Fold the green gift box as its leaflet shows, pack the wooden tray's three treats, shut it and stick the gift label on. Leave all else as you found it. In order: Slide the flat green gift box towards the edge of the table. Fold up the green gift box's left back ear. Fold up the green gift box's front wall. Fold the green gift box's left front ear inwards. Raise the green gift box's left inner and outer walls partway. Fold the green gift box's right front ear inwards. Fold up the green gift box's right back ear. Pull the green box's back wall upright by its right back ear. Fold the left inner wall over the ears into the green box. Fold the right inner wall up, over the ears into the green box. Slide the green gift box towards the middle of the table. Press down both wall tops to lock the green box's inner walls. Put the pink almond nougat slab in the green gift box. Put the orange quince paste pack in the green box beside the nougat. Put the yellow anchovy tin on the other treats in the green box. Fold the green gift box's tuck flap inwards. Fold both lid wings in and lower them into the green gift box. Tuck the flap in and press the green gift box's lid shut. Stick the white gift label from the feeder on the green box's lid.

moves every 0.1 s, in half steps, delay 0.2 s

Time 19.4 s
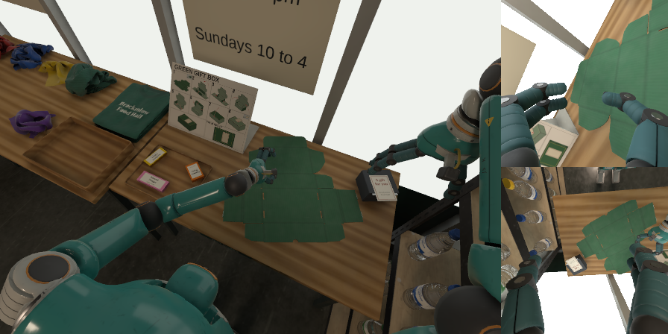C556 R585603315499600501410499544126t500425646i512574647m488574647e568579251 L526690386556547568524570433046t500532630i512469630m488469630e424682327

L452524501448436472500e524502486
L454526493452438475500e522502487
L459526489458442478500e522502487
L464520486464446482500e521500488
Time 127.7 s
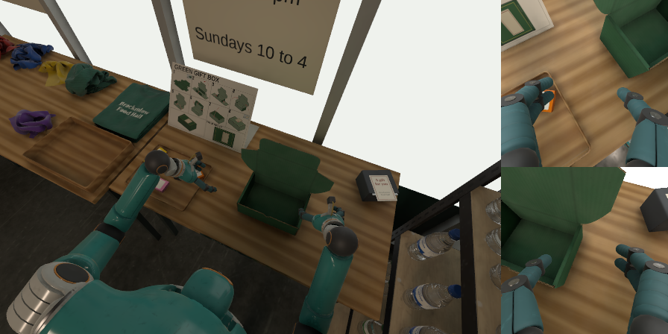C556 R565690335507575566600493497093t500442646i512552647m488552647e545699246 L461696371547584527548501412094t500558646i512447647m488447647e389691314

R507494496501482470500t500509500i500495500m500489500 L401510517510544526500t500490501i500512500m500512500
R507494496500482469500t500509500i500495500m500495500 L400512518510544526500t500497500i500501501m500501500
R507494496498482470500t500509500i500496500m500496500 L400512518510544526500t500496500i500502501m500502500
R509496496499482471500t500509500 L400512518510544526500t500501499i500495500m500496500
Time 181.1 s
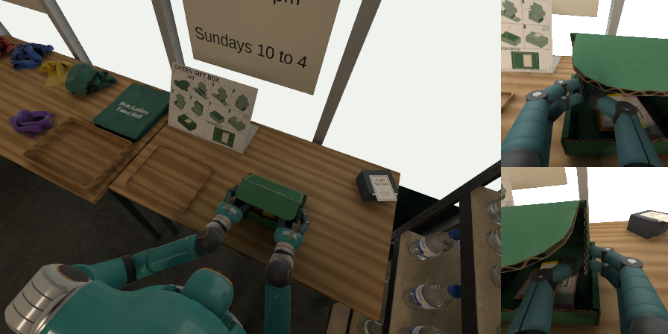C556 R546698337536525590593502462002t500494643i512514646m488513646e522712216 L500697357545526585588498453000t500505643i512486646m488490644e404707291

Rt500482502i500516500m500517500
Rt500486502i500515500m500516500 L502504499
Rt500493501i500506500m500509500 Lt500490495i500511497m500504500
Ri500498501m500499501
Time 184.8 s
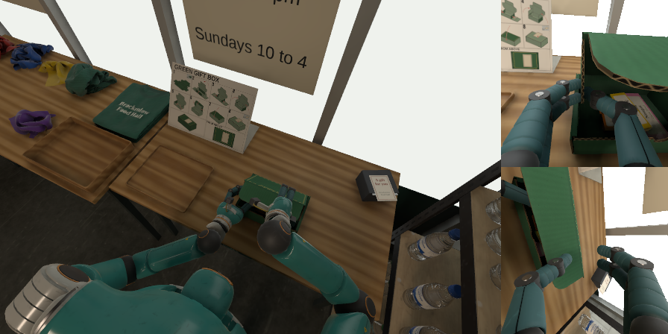C556 R527667336521567571533427559037t500472645i512527647m488527647e567671265 L500697357545526585588499453000t500504643i512489646m488489645e405707291

R489528505496490495500
R501530502 Lt500489493i500509497m500505498
R504530503 L502500499
R504520503
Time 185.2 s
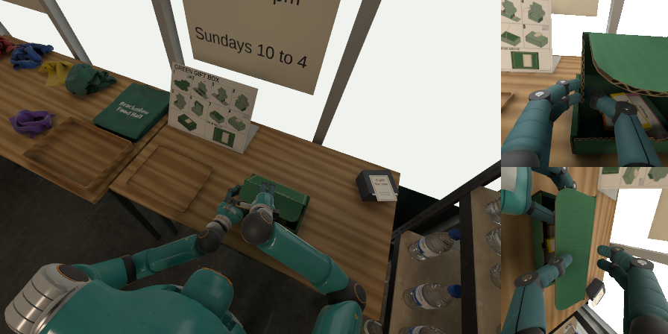C556 R518672339517571569517429569036t500473645i512527647m488527647e564670269 L500698357545526585588499453000t500504643i512489646m488489645e405707291

Rt500498501
hold
Rt500497501
Lt500492495i500507498m500504499
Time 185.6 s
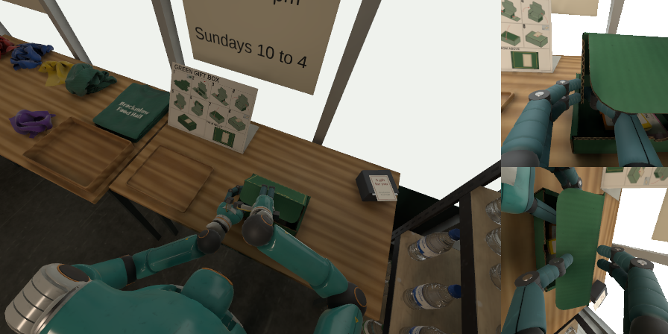C556 R518676340517571569517429569035t500474645i512527647m488527647e564672267 L500698357545526585588499453000t500504642i512489646m488489645e405707291

Lt500497499i500502500m500501500
Rt500496501 Lt500501500i500499500m500499500
Lt500502500i500498500m500498500
L500500500t500503500i500497500m500497500
Lt500504500i500496500m500496500
Lt500508501i500496499m500494500
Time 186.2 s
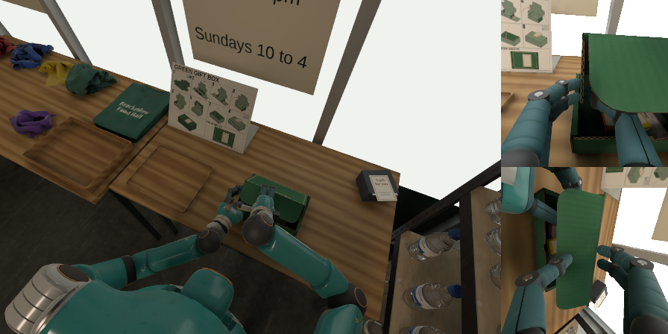C556 R518676340517571569517429569036t500473645i512527647m488527647e564672267 L500697357546526585588499453002t500506643i512487647m488487646e405707291

Lt500509502m500494501
Lt500507502i500499500m500497501
Lt500505501m500502500
Lt500503501m500503500
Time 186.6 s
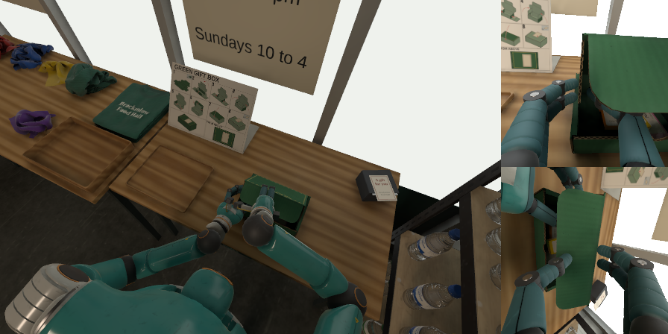C556 R518676340517571569517429569037t500472646i512527647m488527647e564672267 L500697357546526585588499453014t500513644i512483646m488481646e405707291

hold
hold
L499500498
hold
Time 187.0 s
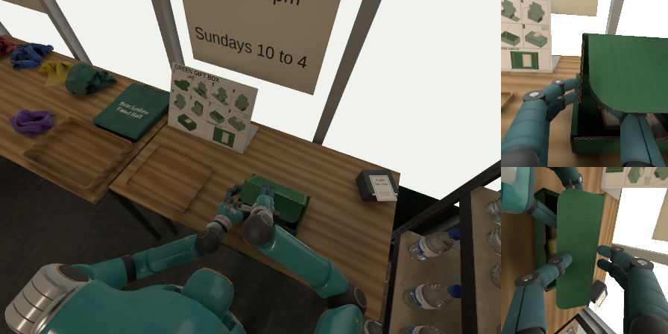C556 R518676340517571569517429569037t500472646i512527647m488527647e564672267 L500697357546526585588499453018t500518645i512482647m488482646e405707291

hold
L498498496
L488494484
L477490467
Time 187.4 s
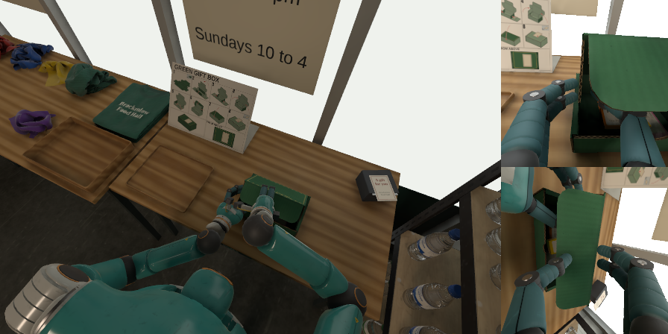C556 R518676340517571569517429569037t500472646i512527647m488527647e564672267 L500697356546526585588499453018t500518646i512482647m488483646e404707291

Rt500497500 L472490460
L467488465e471502481
L443486488494502501500e445490500
L422484514485506501500e420476519
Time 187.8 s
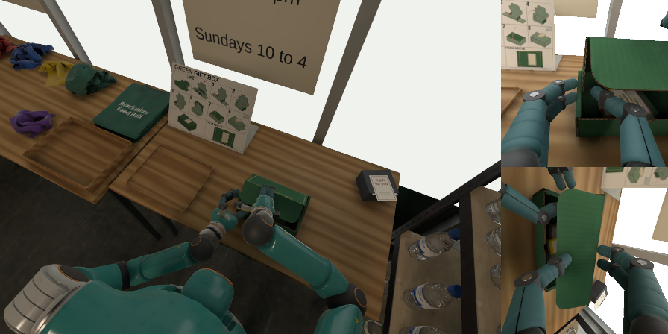C556 R518676340517571569517429569038t500471646i512527647m488527647e564672267 L495695350546526585588498453018t500518646i512482647m488483646e401708286

Rt500499501 L428478531479510502500e425466543
L449480541474512502500e444460563
R501502502t500500501 L476478556469514500500e468452585
L499478567462516501500e488444599
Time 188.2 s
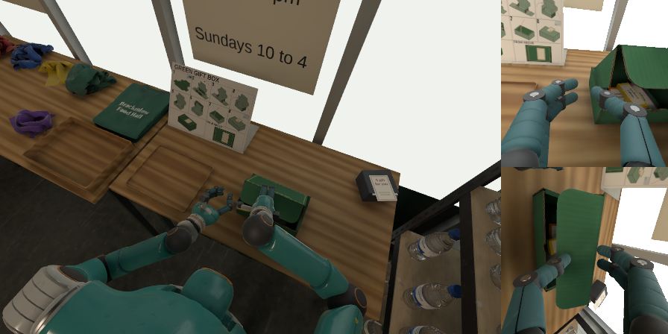C556 R518676340517571569517429569038t500471646i512527647m488527647e564671267 L481692353550536579586493449018t500518646i512482647m488483646e387704290

Rt500500499 L521482565461518501500
Rt500501500 L538492559463518502500
Rt500501500 L555498553465518501500
L569500551464516500500
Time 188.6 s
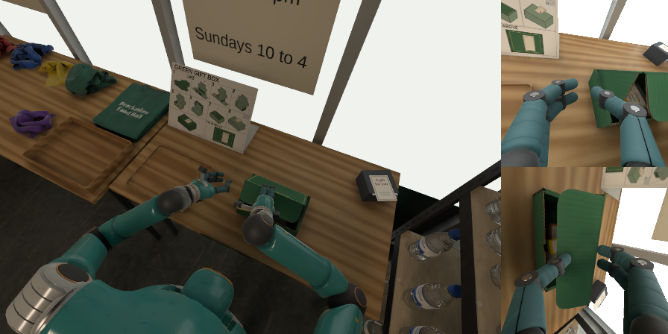C556 R518676340517571569517429569038t500471646i512527647m488527647e564672267 L482688366558555560579480442018t500518646i512482647m488483646e384693309

L580502545464516500500
L585504541467516501500
L585506532471514501500
L584506521476510501500
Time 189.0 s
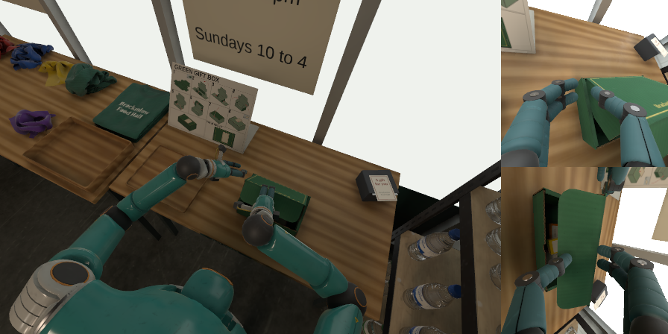C556 R518676340517571569517429569037t500472646i512527647m488527647e564672267 L498688376564568536572464440018t500518646i512482647m488483646e398684324

Rt500500499 L591508509482508500500e583466524
L600510500487506500500
L606512493487506502500
L602516486487506502500
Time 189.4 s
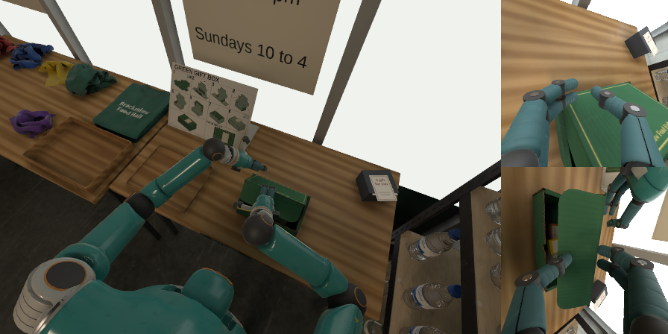C556 R518676340517571569517429569037t500473645i512527647m488527647e564672267 L517690379566573519567455441018t500518646i512482647m488483646e417677332

L589516486489504501500
Rt500499501 L572518487488504499500
L544522490491504500500
L520528495496502500500
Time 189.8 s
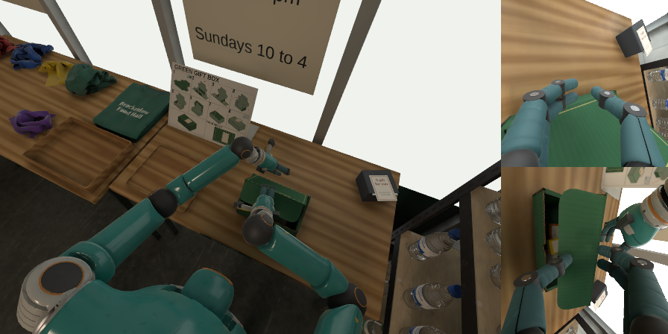C556 R518676340517571569517429569036t500473645i512527647m488527647e564672267 L538693376566575509565450443018t500518646i512482647m488483646e436670332

L503538496497502499500
L497544495
L492538488
L488526479
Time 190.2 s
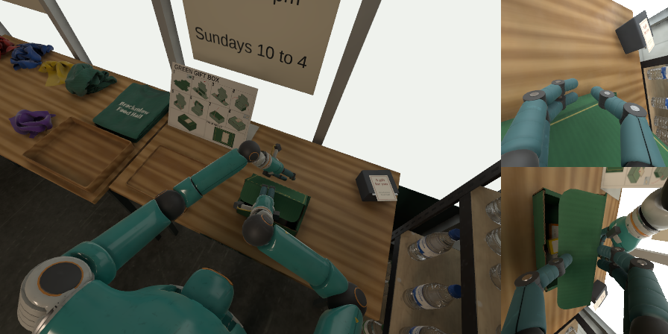C556 R518676340517571569517429569036t500473645i512527647m488527647e564672267 L542700374566575505564448443018t500518646i512482647m488483646e443669330

L490514485
hold
Rt500499501
hold
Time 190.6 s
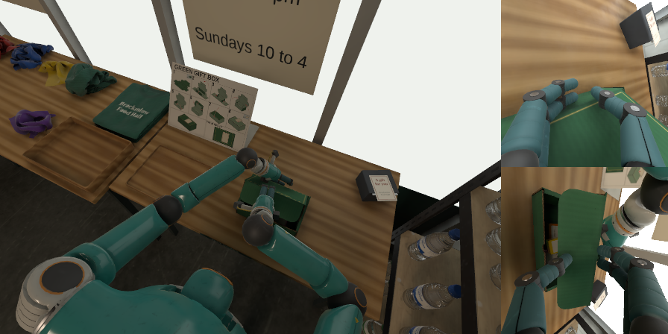C556 R518676340517571569517429569037t500473645i512527647m488527647e564671267 L541704372566575505563448443018t500518646i512482647m488483646e440674328

hold
hold
R512508503
R523518506 L499504498
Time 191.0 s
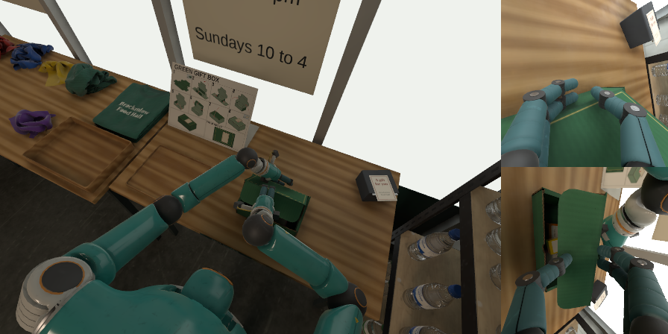C556 R518676340517571568517430569037t500473646i512527647m488527647e564672267 L541704372566575505563448443018t500518646i512482647m488483646e440674328

R525526510t500499500
R518526514 Lm500499501
R512528516
R512538521
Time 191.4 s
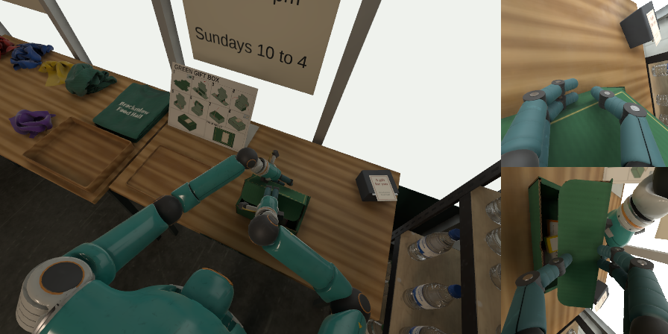C556 R522680341516571569517429569037t500472646i512527647m488527646e566673264 L541704371566575505563448443018t500518646i512482647m488483646e440674328

R513550522t500500499
R514558520 Lm500501499
R514562515t500502499i500505503m500505503
R514554511t500507499i500511508m500499500
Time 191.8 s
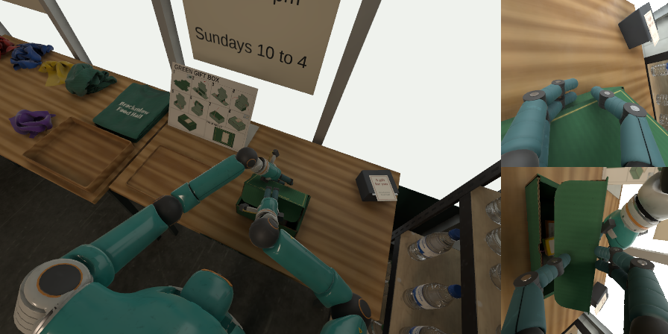C556 R522683342516569571516427567035t500470646i512518641m488525645e567674262 L541704372567574505562448441019t500518646i512482647m488481648e440673328

R508546507t500509498i500517510m500497499 Lm500502499
R506548504t500510498i500517511m500496499
R503556501t500509498i500514510m500496499 Lm500504499
R504560503t500504500i500512510m500498500e499516485
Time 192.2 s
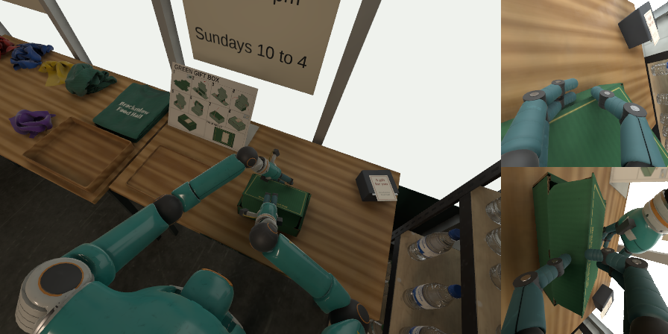C556 R522690341516570570516428568028t500473645i512510636m488525646e566678258 L541704372567574505562448441020t500518646i512482647m488480647e441673329

R502500508498500501500e500496504 L500504504500500500500m500505499
Lm500506498
hold
Ri500509505
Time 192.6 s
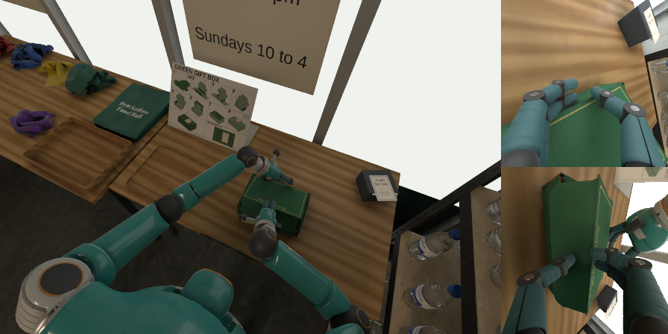C556 R521691339515569571517428567024t500477644i512514640m488523646e567680256 L541704373567574504560449439018t500518646i512482647m488483646e441672329

hold
hold
R504502507499500498500 Lm500503500
R505492511498496496500t500501500i500511505m500501500
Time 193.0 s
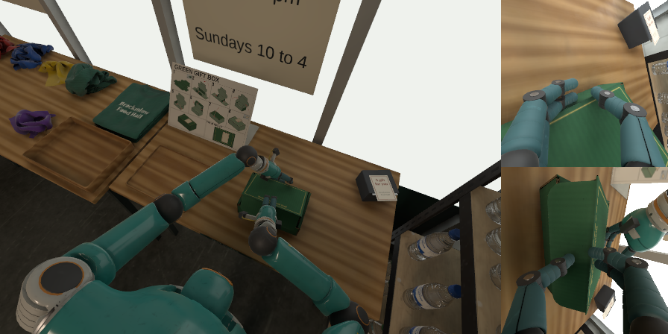C556 R521691340515569570517428567024t500477644i512513641m488523646e567680257 L541704374567574505561449439019t500518646i512482647m488482646e441672329

R504482513496494497500t500496501i500514505m500505501 Lm500504500
R505478515t500492501i500517505m500508501
R506478517500498500500t500490501i500518505m500508501 Lm500505499
R507478514502498499500t500492501
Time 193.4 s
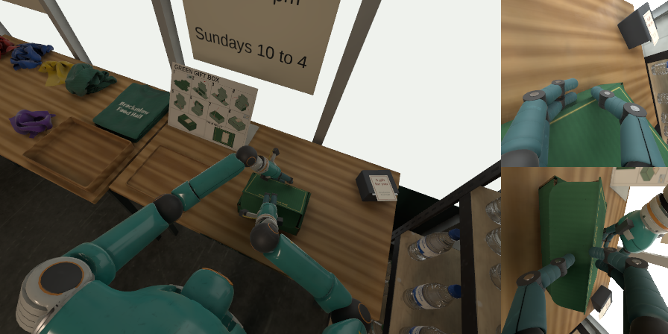C556 R522688340514570570514429569027t500476645i512515643m488525646e567678258 L541704374567574505561449439019t500518646i512482647m488482647e440672329

R508476512504500498500t500496500 L503502496498498501500
R508476512504500498500
R508474512506500499500 L501502497
R509474509506500499500t500502500 Lm500502499
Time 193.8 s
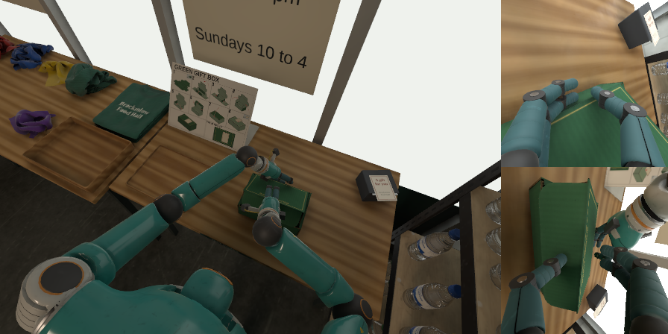C556 R523682343514570570513428568050t500464646i512531647m488531647e568675261 L541704373567574505561448440018t500518646i512482647m488484647e440672329

R509476509506500499500t500503500
R509476509505500497500t500503500
R510474506505500497500t500504500
R506472499506500499500 Lm500500501
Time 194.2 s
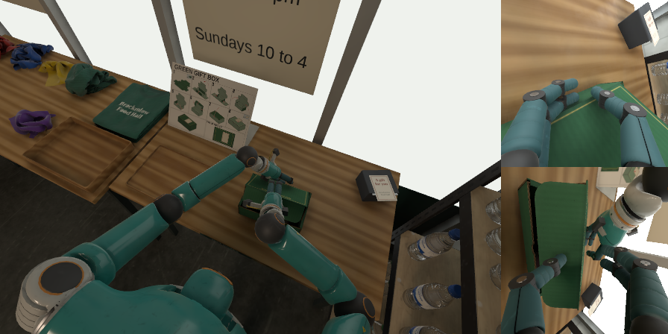C556 R524677345514567573513426566050t500464646i512532647m488531647e568673262 L541704373567574505561448440017t500518646i512482647m488485646e441672329

R502476490t500503500
R493488477 Lm500499500
R487500469502500499500
R490506476t500499500
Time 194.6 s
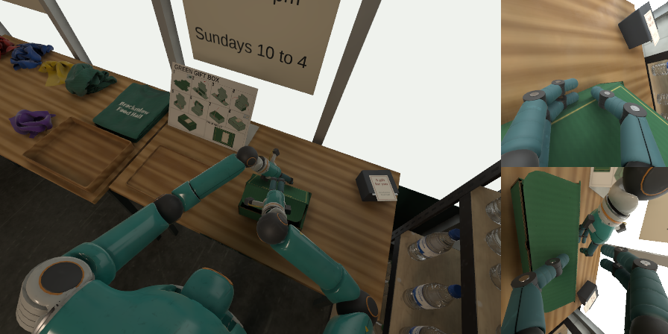C556 R525671344514565575512424564046t500468646i512532647m488531647e569671263 L541704373567574505561448440018t500518646i512482647m488484647e441672329

hold
Lm500499500
Rt500498500
hold
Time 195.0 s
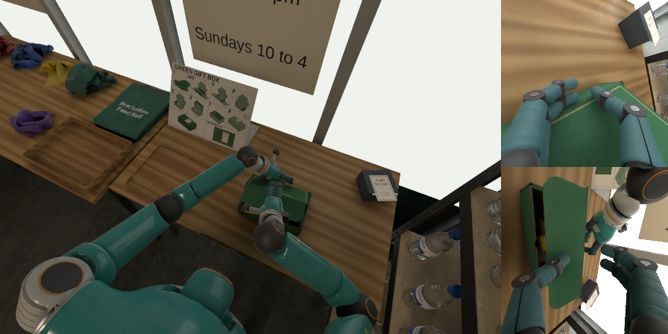C556 R524672340515564575512423563046t500469645i512532647m488531647e569672261 L541704373567574505561448440018t500518646i512482647m488484646e441672329

R500500500t500498500
Rt500498500
hold
R500500500 Lm500499501
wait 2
R505514502500498500500 L498502501498494501500
R510528502500494500500 L498502501498488501500
R512534505 L498504501497486499500
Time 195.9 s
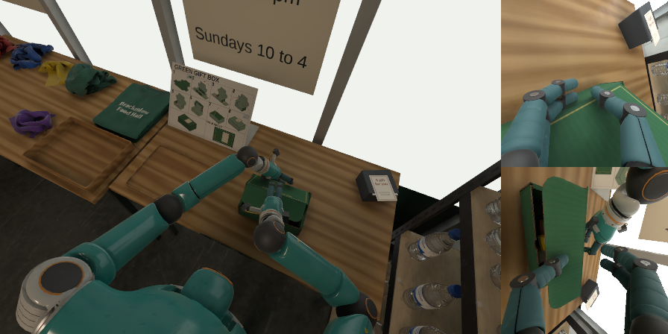C556 R524672340515564575512423563047t500467645i512532647m488531647e569672262 L541704373567574505562448440019t500518646i512482647m488482647e441672329

R508532512 L498504501497488499500
R507530519t500498501e505504491 L500504500498492501500
R508530521 L500504500498496501500
R510526524t500499501 Lm500499500
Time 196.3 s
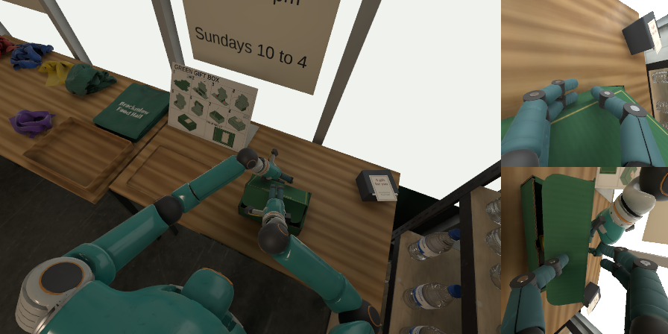C556 R525678341513564576511423563047t500467645i512532647m488531647e571674257 L541704374566574509566448447018t500518646i512482647m488483647e440674328

R510526526
R510526526 Lm500499499
R510526524
R506516517t500501501
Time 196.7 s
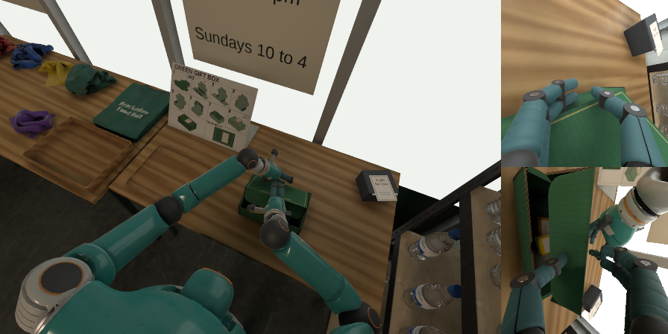C556 R527683345513565575511424564048t500466646i512532647m488531647e571675257 L541704374566575510568448448018t500518646i512482647m488483647e440673328

Rt500501500
Lm500498501
hold
R501502502t500502500 Lm500498501
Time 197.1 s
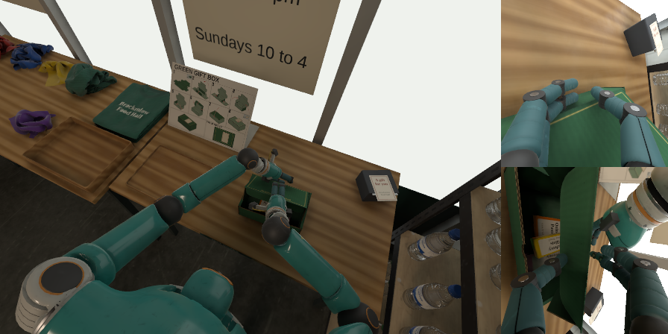C556 R528687348513565575510424564048t500466646i512532647m488531647e571676256 L541704374566575510568448448018t500518646i512482647m488484646e440673328

R497510495
R494520487
R495524485t500501500
R495526485
R493528486
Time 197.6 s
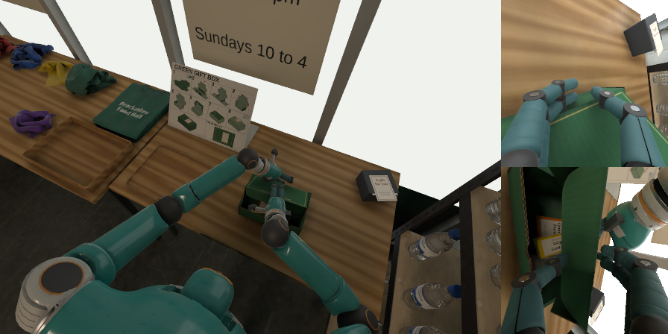C556 R528689347513565575510424564047t500467646i512532647m488531647e570677255 L541704374566575510568448448018t500518646i512482647m488483647e440673328

R493528486
R493526486i500498499
R496526487i500497499
R496518491t500501499i500496499
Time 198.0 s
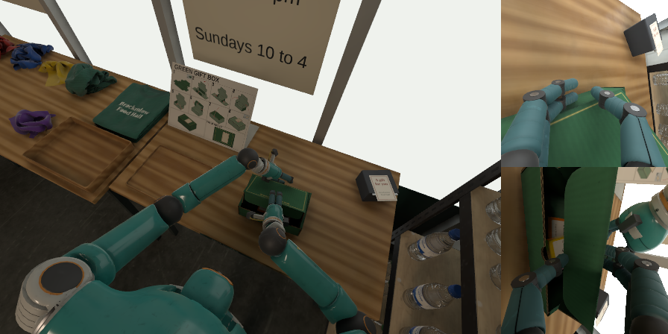C556 R527694343513564576510423563049t500467646i512534647m488532647e570681251 L541704374566575510568448448018t500518646i512482647m488483647e440673328

Ri500495499m500498499
Ri500494499 Lm500498501
Ri500493499m500497499
R499502498498498501500t500502500i500497499
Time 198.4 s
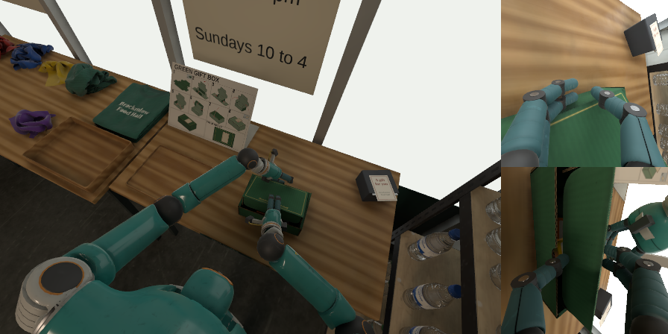C556 R526697342513564576510423563049t500468645i512535647m488534647e570683249 L541704374565575510568448448018t500518646i512482647m488483647e440673328

R498502496490498503500t500505499i500495499m500495499 Lm500499500
R497502495479500503500t500508499i500493499m500493499
R497500495475500503500t500506499
R497500495475500503500t500502500i500495500m500495500
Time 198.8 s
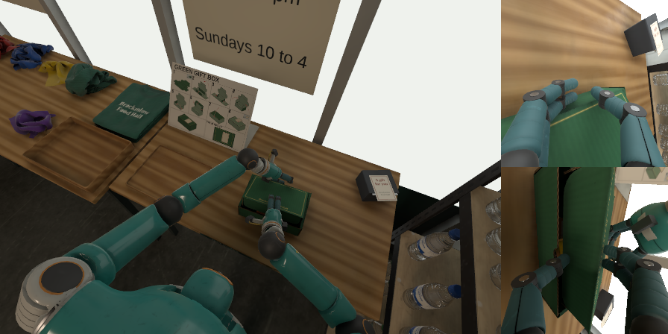C556 R526698341512568573511426567047t500470645i512535646m488533646e570682249 L541705374565575510568448448019t500518646i512482647m488482647e440674328

R497502495475500503500i500497500m500497500
R497502495477500502500t500499501i500498500m500498500e498478528 Lm500500499
R498502496486498503500t500499500
Rt500498500i500499499m500499499
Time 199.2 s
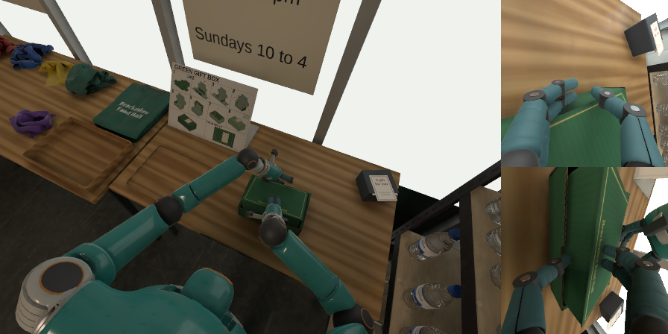C556 R525698340510580559513440579044t500472645i512534647m488532647e568679256 L541705374565575510568448448019t500518646i512482647m488482647e440674328

R499502498498500501500i500499500m500499500
hold
R500502500t500498501i500499500m500499500 Lm500501501
hold
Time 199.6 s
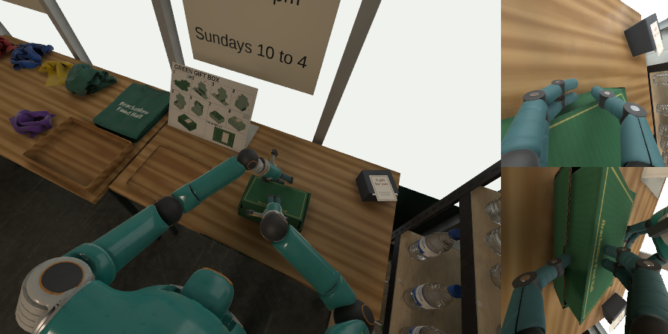C556 R525698339509583555513444582046t500471645i512535647m488533647e569677258 L541705374566575510568448448019t500518646i512482647m488482646e440674328

Rt500498501e474530493
R498502501e449558487
R498502501e435566485
R499500503502500499500t500498500e429560486
Rt500498500i500496500m500498500e424554486
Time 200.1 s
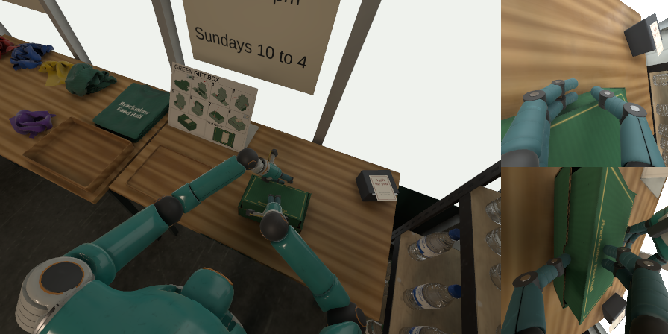C556 R525698339509583555513444582047t500470645i512535647m488533647e563682257 L541705374566575510568448448019t500518646i512482647m488483647e440674328

Rt500498500i500495500e421548488 Lm500501499
R500500500i500496500e420540490 Lm500500499
Re416534492
R500500500i500497500e417526494 Lm500499500
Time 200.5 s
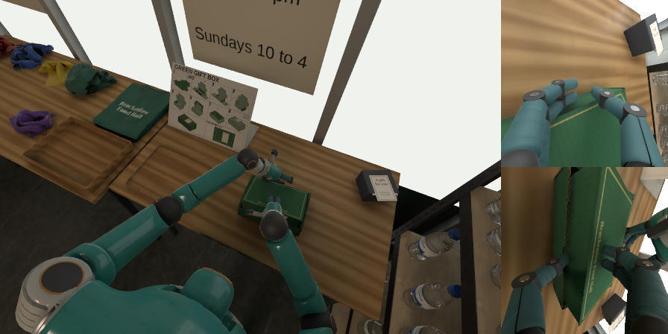C556 R525698340509583555513444582048t500468646i512534647m488533647e548694254 L541705374566575510568448448018t500518646i512482647m488483647e440674328

Ri500497500e445514496
Ri500496500
hold
R500502500i500497499
